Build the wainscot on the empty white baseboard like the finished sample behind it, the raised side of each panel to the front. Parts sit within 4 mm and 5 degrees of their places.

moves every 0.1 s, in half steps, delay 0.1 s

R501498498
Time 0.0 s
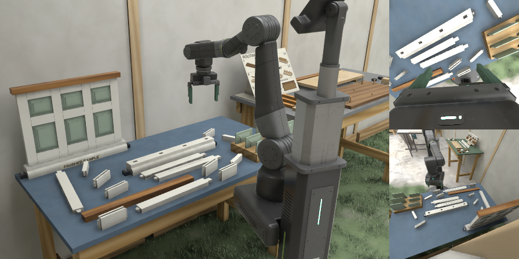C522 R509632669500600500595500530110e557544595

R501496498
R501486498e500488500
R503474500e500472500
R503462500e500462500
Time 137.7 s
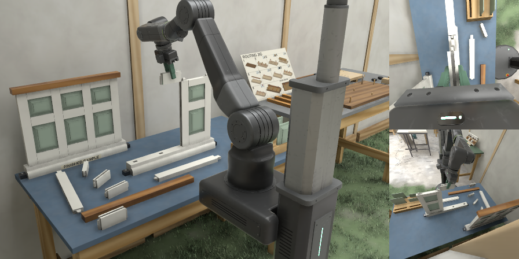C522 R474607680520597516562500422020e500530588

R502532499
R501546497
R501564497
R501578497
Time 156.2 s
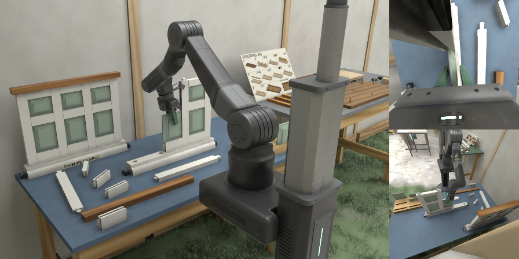C522 R475660679520597516562500422028e491549601

R501436497
R497428492
R490434482
R477450465500500500507
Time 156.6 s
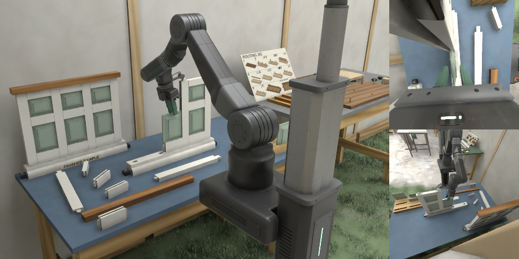C522 R474647678520597516562500422028e494542597

R463472441500498500500
R450490423
R444504413500496500500
R441512409500496500500
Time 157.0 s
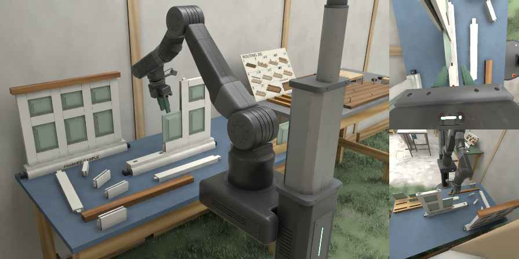C522 R465642664520597517563501423035e492535588

R441518409500496500500
R442522411500494500500
R442526411500494500500
R444528413498496501500
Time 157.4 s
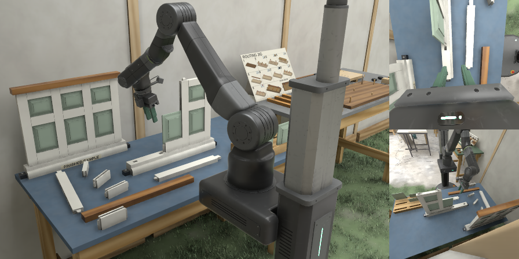C522 R452646645519596518567501426035e485532578

R444530413498496501500
R445534414500494500500
R445538414500494500500
R447542418498494501500
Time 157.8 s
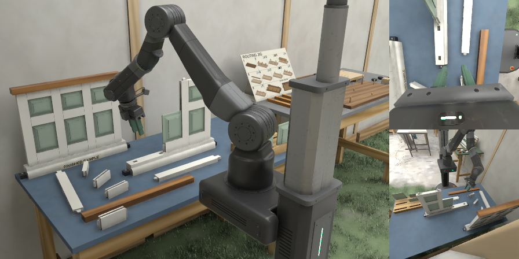C522 R439654626519596519570500428035e477533569

R450548418498494501500
R451556424
R455564429500496500500
R461574439500496500500
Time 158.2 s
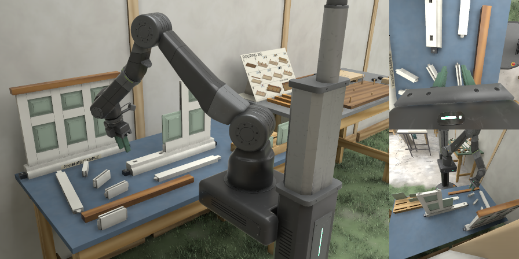C522 R427665608518596519572500431035e467539560

R468580449498496501500
R478578464498496501500
R489566481
R496550491
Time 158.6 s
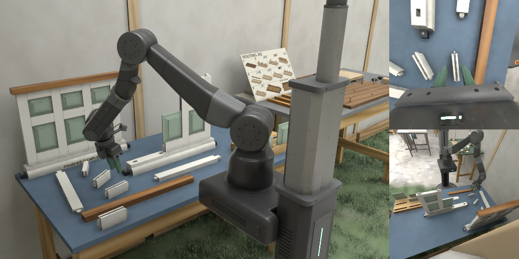C522 R421683598518596519574499433035e456551556

R499534496
R502518499
hold
hold
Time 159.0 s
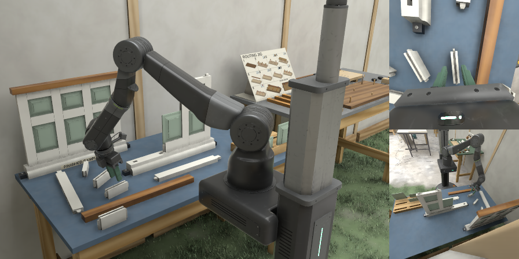C522 R420690598518597519574500433035e452557556

hold
hold
hold
R503498501
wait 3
R503508501
R503520501
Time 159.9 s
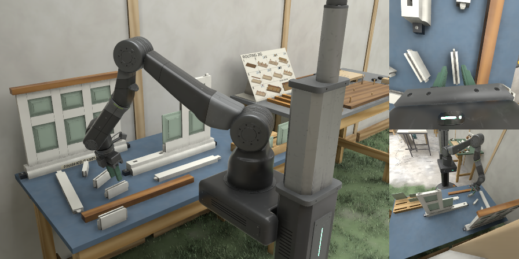C522 R420690598518597519574500433035e452557556

R503534498
R503542498
R503542498
R503536498
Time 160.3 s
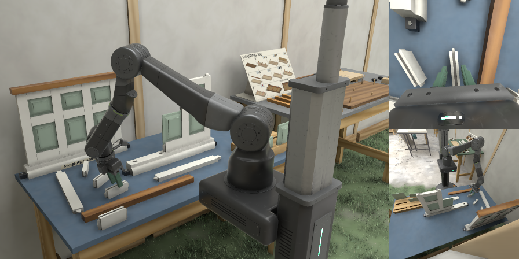C522 R420698598518597519574499433035e450562557

R503526498
R503516501
R503508501
hold
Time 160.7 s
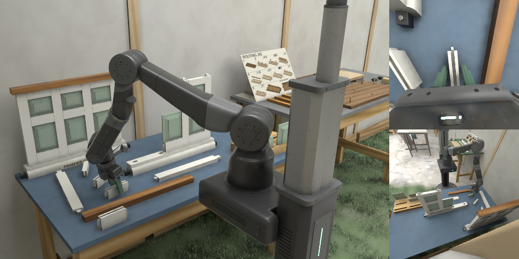C522 R421703597518597519574499433035e448567558

hold
R502498499501500502465
hold
hold
hold
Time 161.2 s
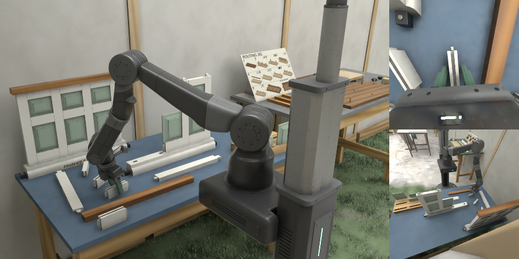C522 R421704597517597520574500433035e448568558

hold
hold
hold
hold
R503482501
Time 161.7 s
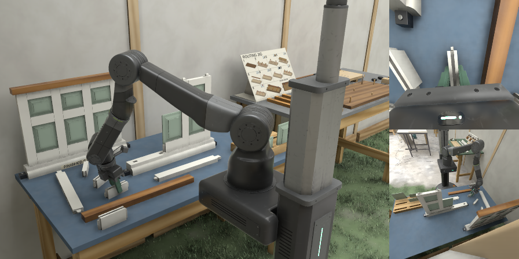C522 R421704597517597520574500433020e448568558

R507466503
R515448512
R523434520
R536422531500502500500
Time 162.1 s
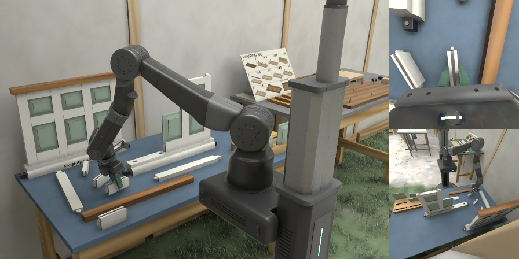C522 R422697598517597520574500433020e450562558

R547416541
R553416546499504498500
R554418548
R555420550500504500500
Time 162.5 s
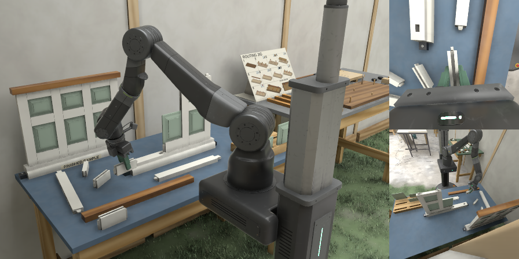C522 R431679607517597519573500431020e461547562

R558420550500506500500
R560422554502506499500
R560424554502504499500
R560426554500504500500
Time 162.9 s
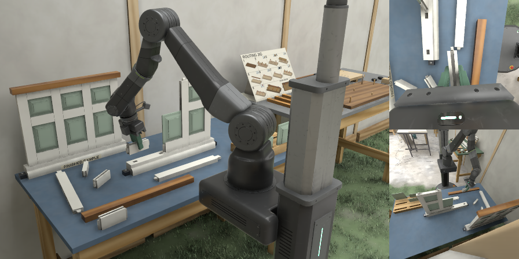C522 R443662618518597518570500429020e474534566

R560426554500504500500
R560426554502504499500
R560426554502504499500
R560426556500506500500
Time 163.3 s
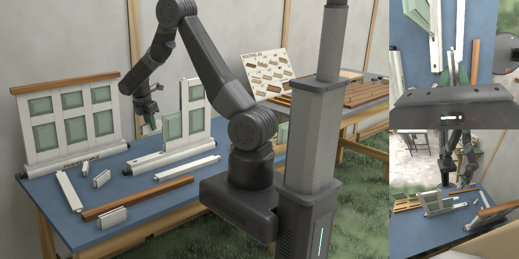C522 R456646630518597518568501427020e487525569

R558426557
R556426559502504499500
R555428560502504499500
R553428561500504500500
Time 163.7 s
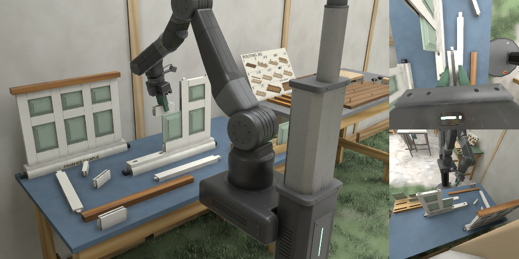C522 R469630643519597517566501424020e499519570

R550428563500504500500
R542432566502504499500
R535438566
R520452559
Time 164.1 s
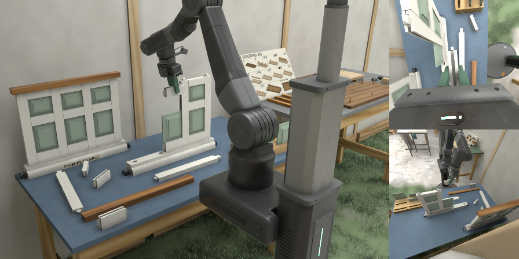C522 R480614658520597517563501423020e506518574

R507466550500502500500
R497480536
R493490522
R496494508
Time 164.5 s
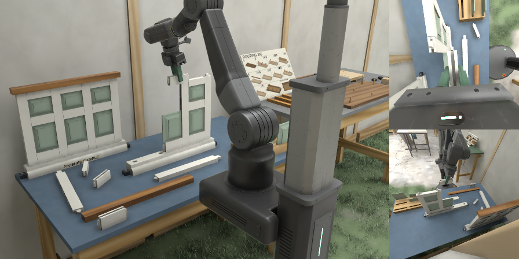C522 R482607669520597516562500422020e506521580

hold
hold
hold
hold
R498500497
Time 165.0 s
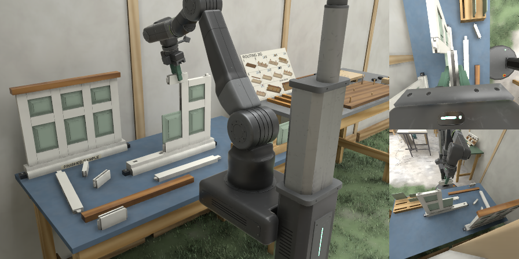C522 R481606670520597517562501422020e506521580

hold
hold
hold
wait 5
R493498507
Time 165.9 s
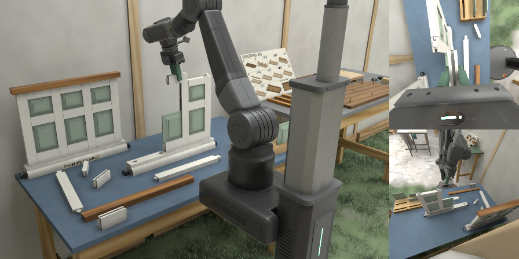C522 R481606670520597517562501422020e506522580

R483498518
R477502527
R477504530
R479506526
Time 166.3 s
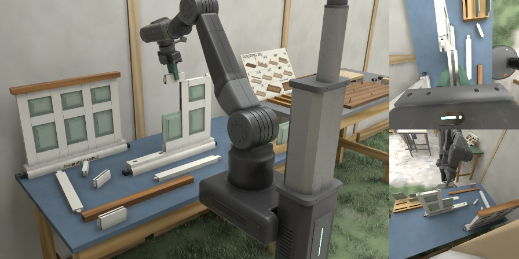C522 R477607675520597516562500422020e503525584

R485506520
R491504511
R496502505
R498504501
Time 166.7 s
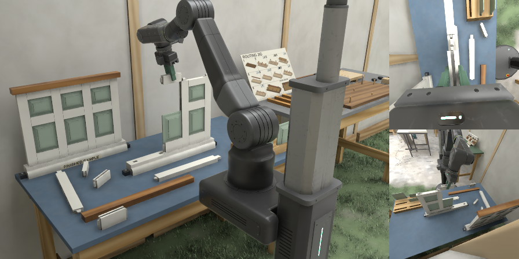C522 R474608679520597517562500422020e500530588

R501508497
R501510497
R501512497
R502514499
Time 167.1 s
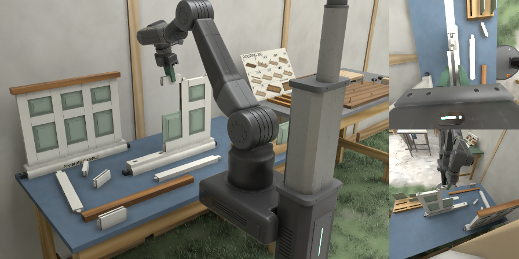C522 R474610679520597517562500422020e499530588

R502518499
R501532497
R501548497
R502564499
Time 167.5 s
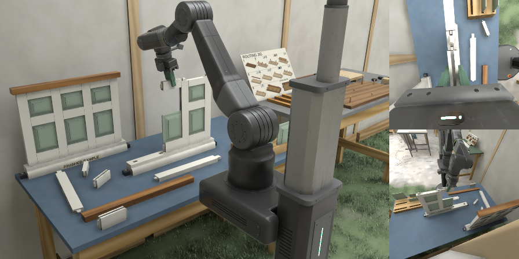C522 R474617679520597517562500422020e499532589

R502578499
R501582497
R501578497
R502564499
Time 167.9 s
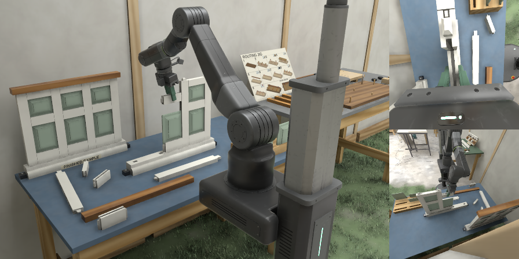C522 R474634679520597516562500422020e496537593

R503550501
R502532499
R502520499
R502512499
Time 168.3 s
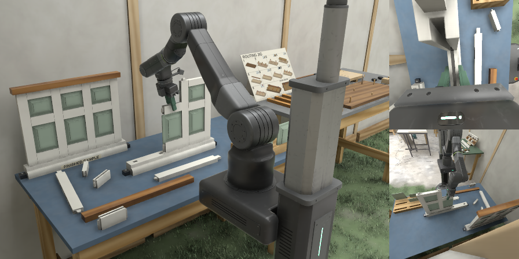C522 R474644680520597517562501422020e494541596

R502508499
R501506497
R501504497
hold
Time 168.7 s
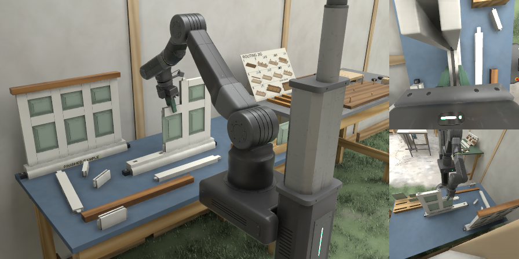C522 R474646680520597517562501422020e494542597

hold
R502502499500500500516
hold
hold
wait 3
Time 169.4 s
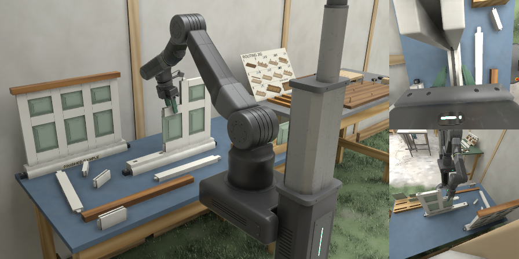C522 R474647680520597517562500422036e494543597

R501488497
R501472497
R497456495
R492444488
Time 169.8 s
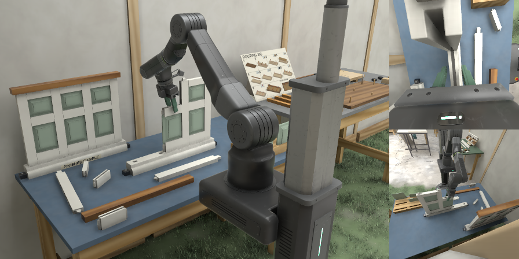C522 R474644680520597517562501422036e494541597

R482450473500492500500
R467470457500476500500
R454492442498458501520
R446506435497444502500
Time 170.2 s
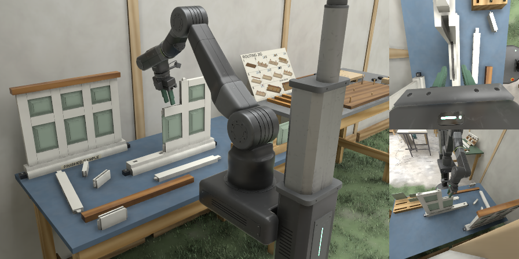C522 R470635675518597518569501427036e495535590

R445512433497438502500
R445516433497434502500
R448518436496434501500
R451518441496434501500
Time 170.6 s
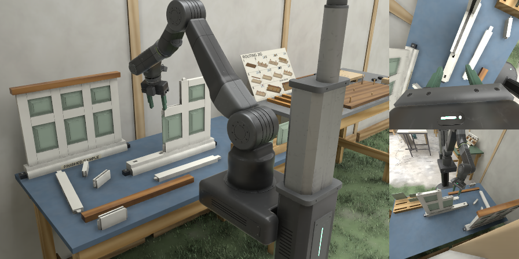C522 R457637660508597522594500466056e492529581

R452518443496434501500
R456518443496434501500
R458520444496432501500
R460520448494432499500
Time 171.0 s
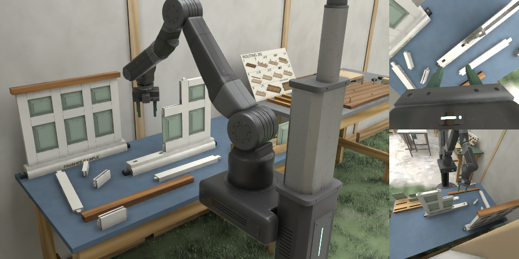C522 R447642648497598520599500516056e490527576

R460520448496434498500
R461518449496434498500
R463518448496432498500
R464520450496432498500
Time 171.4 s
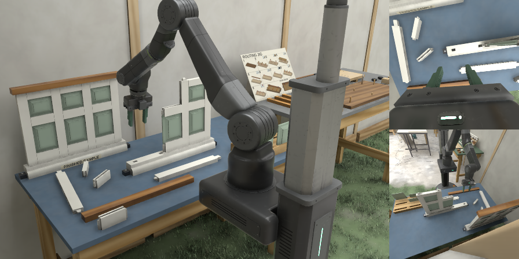C522 R437646636489598514578500562056e486528573

R464520450496434498500
R465518451498434497500
R466520450499432496500
R466520450498432497500
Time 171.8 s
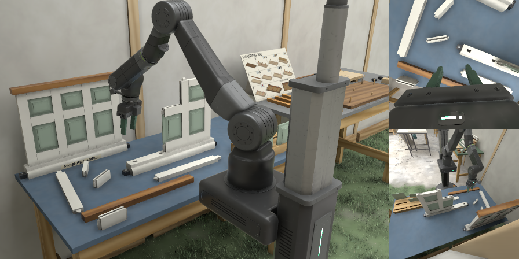C522 R429651625487599505537500593056e481530570

R468520452499434498500
R468520452501434497500
R468520452501432497500
R465520451501432497500
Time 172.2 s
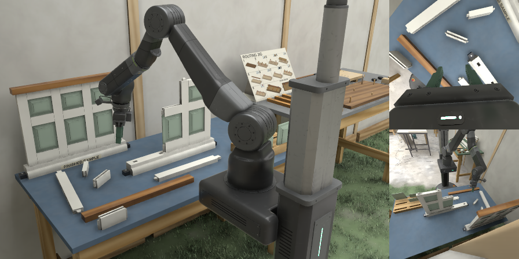C522 R421656615489599499487500599056e475534567

R468522452502434496500
R468524452502434496500
R468522452502434496500
R465524451502434499500
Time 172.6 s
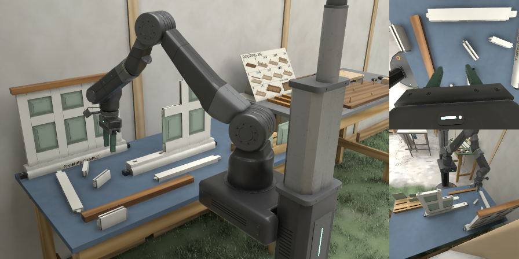C522 R413661604494600495439500580056e468539563

R465524451503432501500
R466526450503432498500
R463528448504434499500
R460532448503434501500
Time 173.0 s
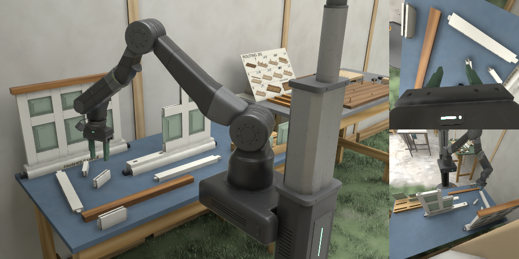C522 R405667593498600495408500539056e461544557

R459534446503434501500
R458536444504434499500
R458540444504436502500
R461544446504442502500
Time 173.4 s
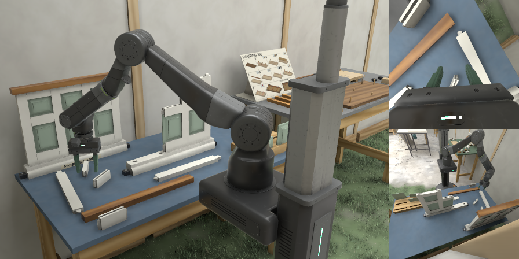C522 R395675581501600498401501489056e453552550

R467544455503454501500
R473542463501466502500
R482536476499480503500
R491528487
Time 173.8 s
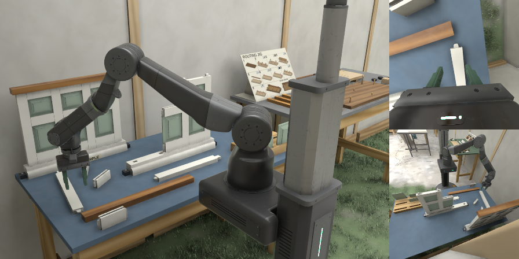C522 R387685571501600500411501454056e447561543

R498516494
hold
R503498501
hold
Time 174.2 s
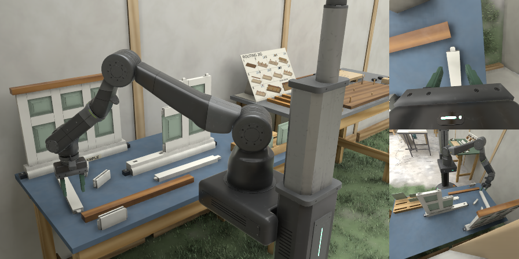C522 R386690569500600500413500451056e445565543

hold
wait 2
R503496501
R504496502
hold
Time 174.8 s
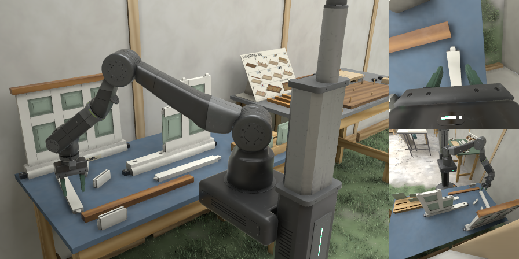C522 R386689569500600500413500452056e445564543

hold
hold
R503510498
R504524495
R506540494
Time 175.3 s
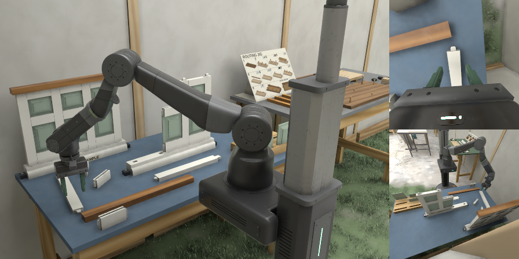C522 R386690569500600500413500452056e445565543

R505550497
R504552499
R502546499
R503534498
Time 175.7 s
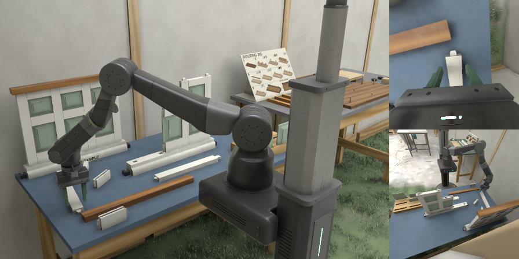C522 R387701569500600500413500452056e442572543

R503522498
hold
R503500501
R503498501500500500497
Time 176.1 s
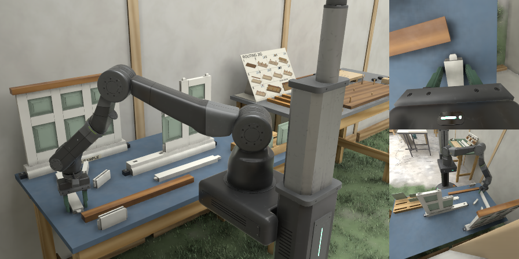C522 R387706568500600500413500452056e441577543

hold
hold
hold
R503498501500500500497
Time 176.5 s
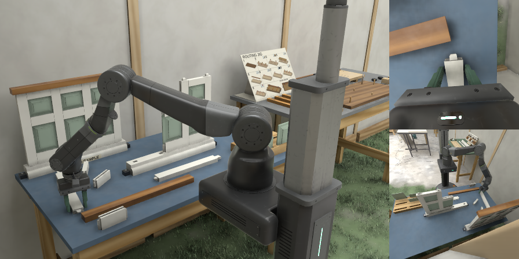C522 R387706568500600500413500452053e441577543

hold
R500498500500500500497
hold
R502498499501500502497
